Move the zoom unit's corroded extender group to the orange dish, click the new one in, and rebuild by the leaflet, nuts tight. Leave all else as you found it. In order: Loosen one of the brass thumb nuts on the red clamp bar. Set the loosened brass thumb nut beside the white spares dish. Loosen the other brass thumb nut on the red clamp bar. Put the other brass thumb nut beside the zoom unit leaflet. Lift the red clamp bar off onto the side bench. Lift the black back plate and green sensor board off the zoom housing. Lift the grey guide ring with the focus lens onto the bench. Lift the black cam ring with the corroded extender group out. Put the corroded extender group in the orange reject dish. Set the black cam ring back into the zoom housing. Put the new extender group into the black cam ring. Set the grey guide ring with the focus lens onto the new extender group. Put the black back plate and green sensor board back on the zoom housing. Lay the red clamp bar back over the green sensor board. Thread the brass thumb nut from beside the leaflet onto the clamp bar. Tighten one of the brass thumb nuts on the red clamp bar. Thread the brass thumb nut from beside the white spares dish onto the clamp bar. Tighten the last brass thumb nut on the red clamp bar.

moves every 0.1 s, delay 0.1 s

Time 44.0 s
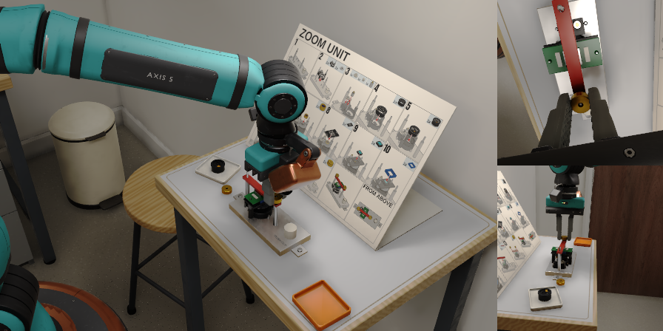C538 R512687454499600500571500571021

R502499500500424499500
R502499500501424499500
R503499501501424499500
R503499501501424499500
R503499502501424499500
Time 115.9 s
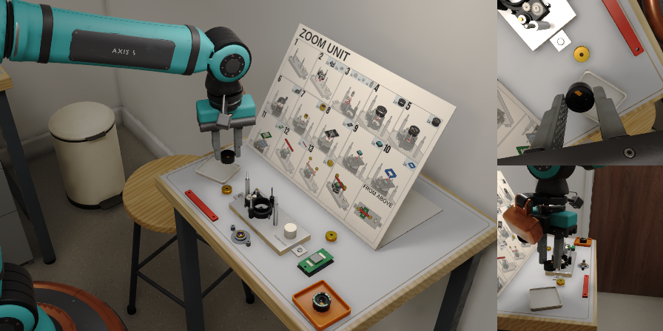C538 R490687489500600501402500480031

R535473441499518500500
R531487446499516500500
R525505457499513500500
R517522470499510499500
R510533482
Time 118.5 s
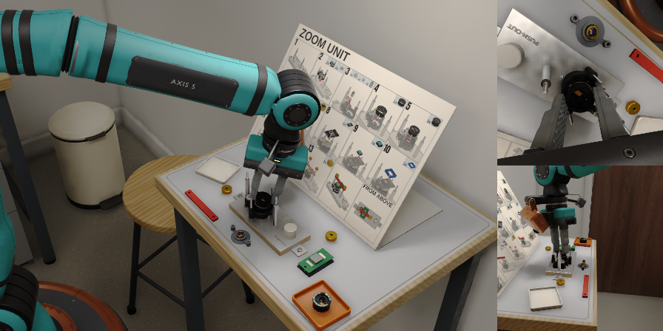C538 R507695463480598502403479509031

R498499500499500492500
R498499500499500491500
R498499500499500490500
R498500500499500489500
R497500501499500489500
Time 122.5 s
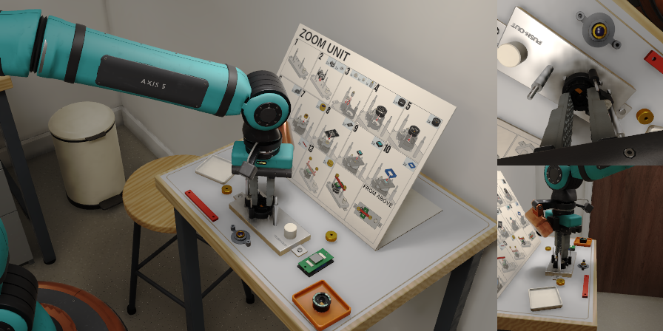C538 R506697463500600500400500509018

R498493500
hold
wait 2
R499499500
hold
R499493500500500500540
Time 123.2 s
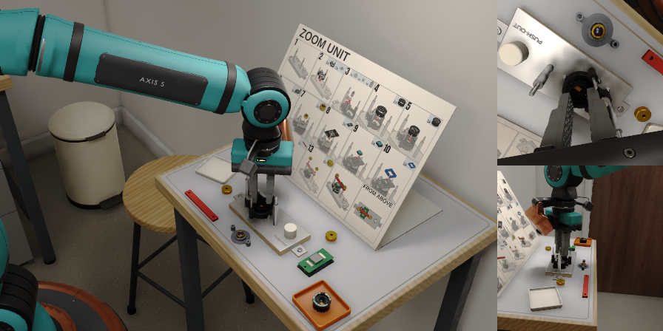C538 R506696463500600500400500509018

R499481500500500500540
R499470500500500499540
R499466500500500499524
R499468500500505500500
R498473499500514500500
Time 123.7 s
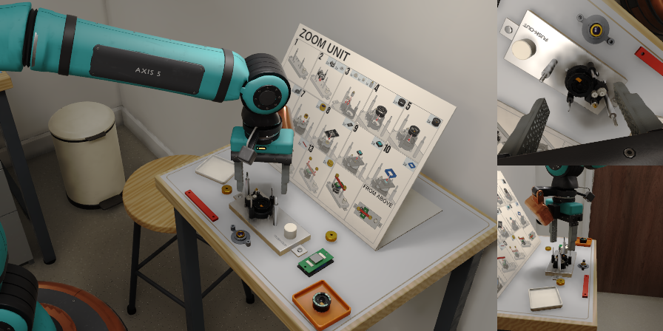C538 R506688463500600500400500510074

R497477498500528500500
R495480496500544500500
R494483493500557500500
R492487490500565500500
R490493488500568500500
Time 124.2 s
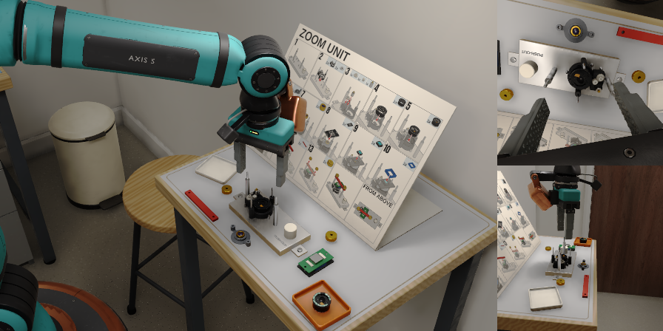C538 R505679461500600500417500556074

R489498487500570500500
R488502486500570500500
R489505487500571500500
R489508488500571500500
R490510488499571500500
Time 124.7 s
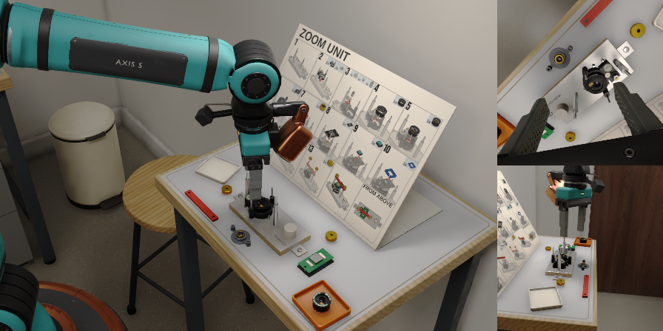C538 R502679457500600501488499599074

R491512489499570500500
R492512490499570500500
R492514491500570500500
R492514492500570500500
R493514492500571500500
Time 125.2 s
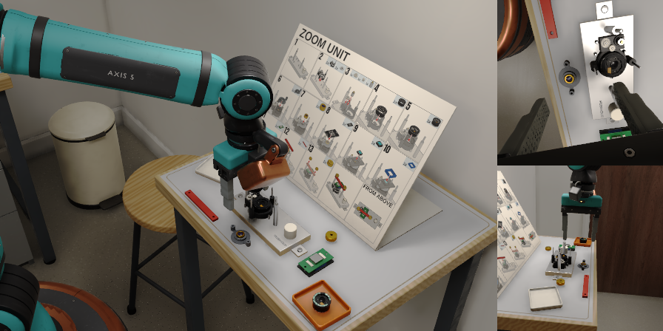C538 R499684452500600500575500566074

R493515493500571500500
R494515493500571500500
R495516494500570500500
R495517495500568500500
R497517497500563500500
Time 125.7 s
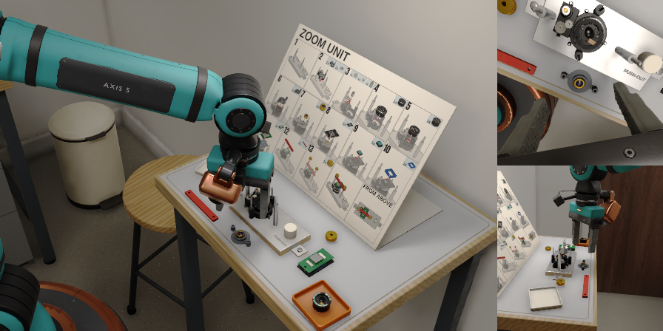C538 R497691450500600500597500475074

R497517498500552500500
R498518498500536500500
R498515499500521500500
R498510499
hold
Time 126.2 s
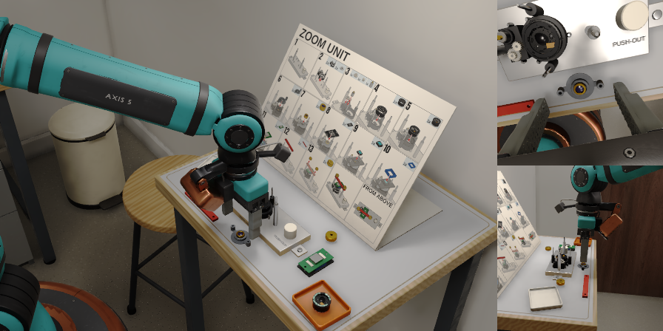C538 R496699448500600500561500420074

hold
hold
hold
R499506501
R499513501
R499518501
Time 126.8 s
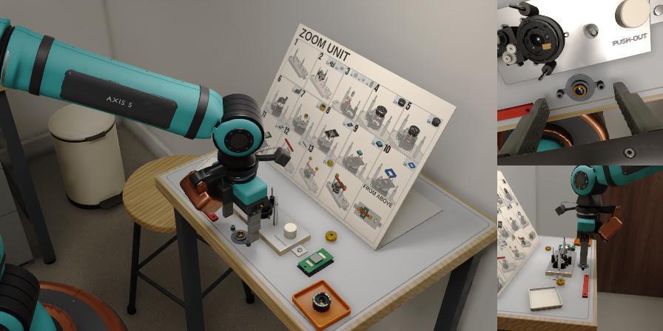C538 R496700448500600500559500419074

R499517500
R499512500
hold
hold
hold
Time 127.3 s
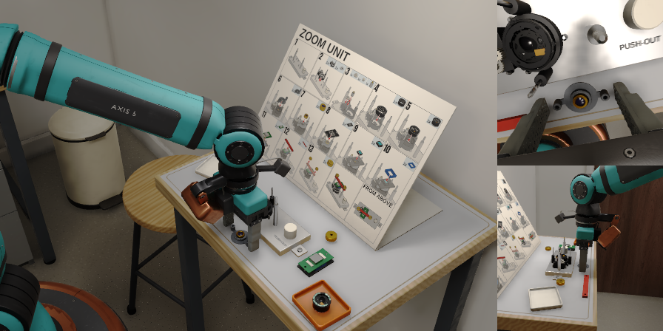C538 R496706449500600500559500419074

hold
R499499500500500500460
R499499500500500500460
R499499500500500500460
R499498500500500500490
R499494500500498500490
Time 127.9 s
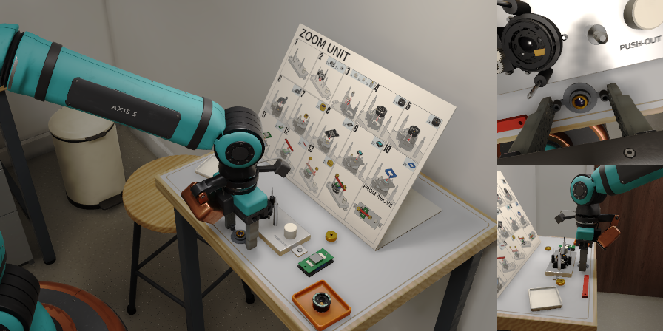C538 R496706449500600500559500419060

R499486500500495500490
R500474501500484500500
R501462503500467500500
R504453506500451500500
R506448510500440500500
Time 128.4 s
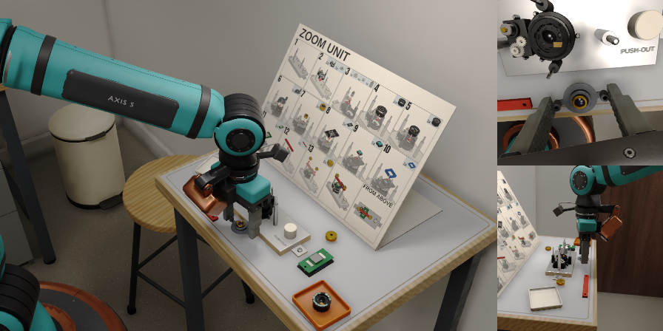C538 R496700449500600500571500429060

R510450515500436500500
R515455522500434500500
R518468527500436500500
R520487529500440500500
R518506526500448500500
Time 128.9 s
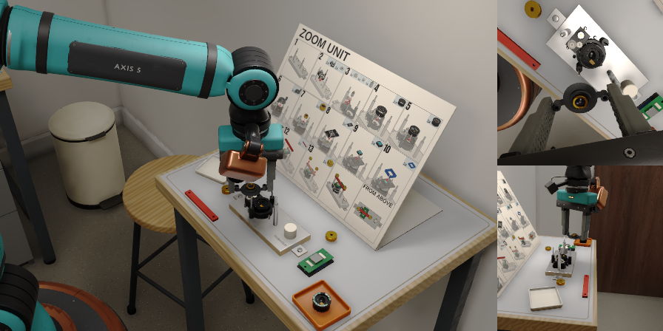C538 R502681457500600500599500515060

R513521519501457499500
R507524512501470499500
R503517506501482499500
hold
hold
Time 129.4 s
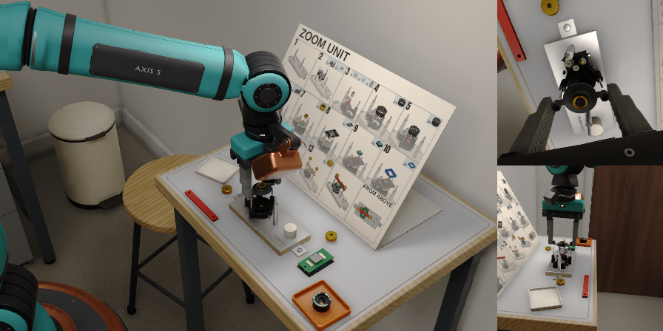C538 R506688463500600500581500559060

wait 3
R498499500
R498500501500499500500
R498502501
R498503501
R499505501
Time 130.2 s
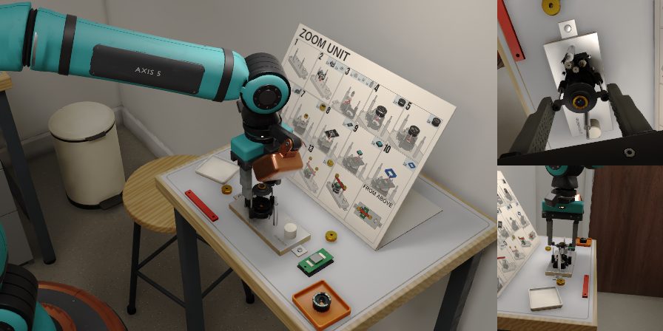C538 R506689463500600500579500561060

R499505500
R499506500
R499506500
R499506500
R499506500
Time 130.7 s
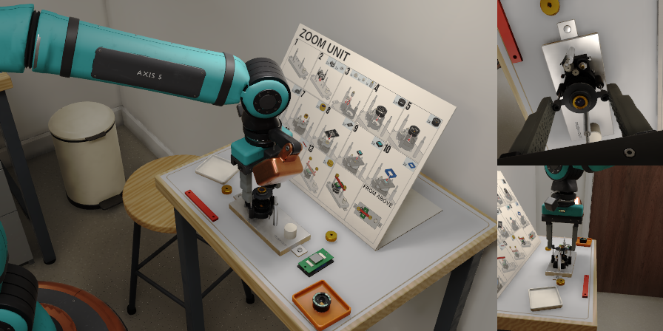C538 R506691463500600500579500561060

R499506500
R498505500
R498505500500501500500
R498505500
R498506500
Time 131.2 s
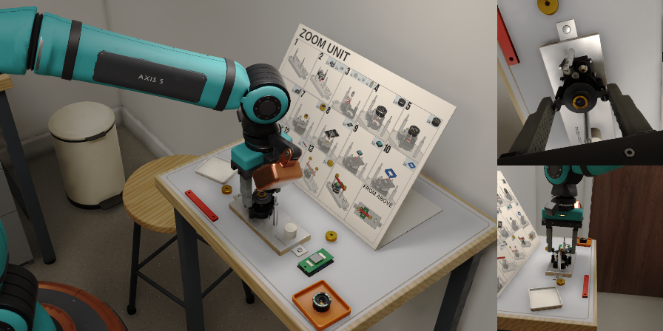C538 R506694463500600500579500561060

R498506500500501500500
hold
R499502500
hold
hold
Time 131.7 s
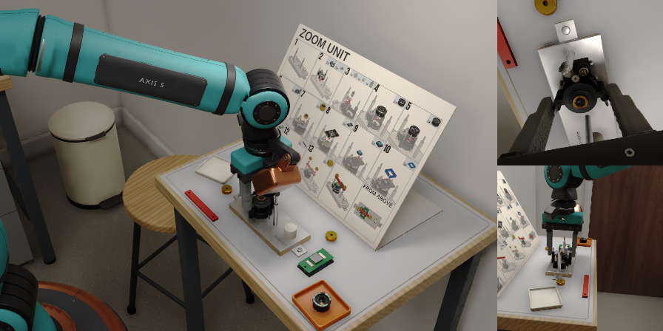C538 R506696463500600500580500560060

hold
R499499500500500500514
hold
hold
hold
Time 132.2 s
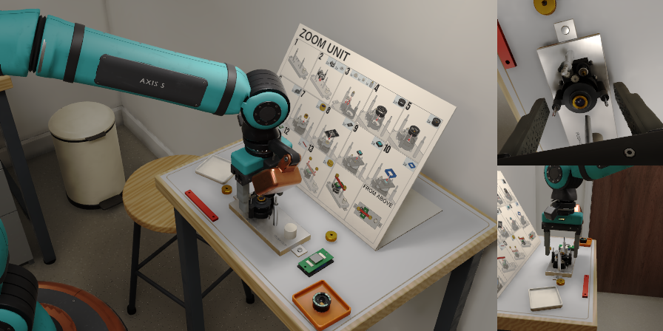C538 R506697463500600500580500560074

R499499499
R504499492
R511499483
R521499470
R530500459
R536501451500499499500
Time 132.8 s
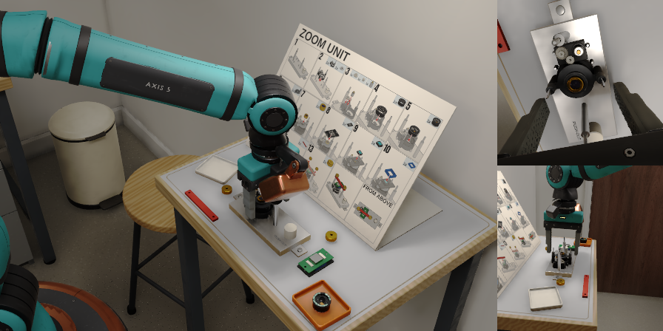C538 R510697457500600501580500560074

R539502446
R539502446499499499500
R537504449499499500500
R530505458
R523506468
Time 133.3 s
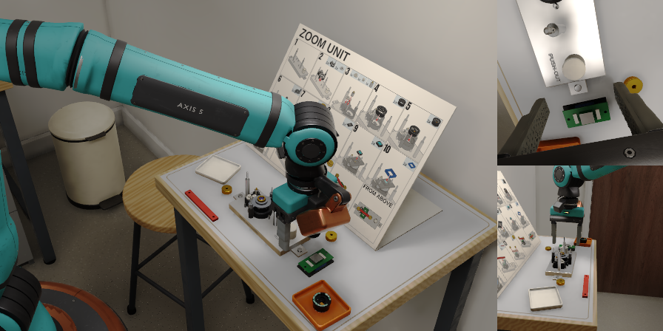C538 R524698439500600501580500561074

R513504480
hold
R502500496
hold
hold
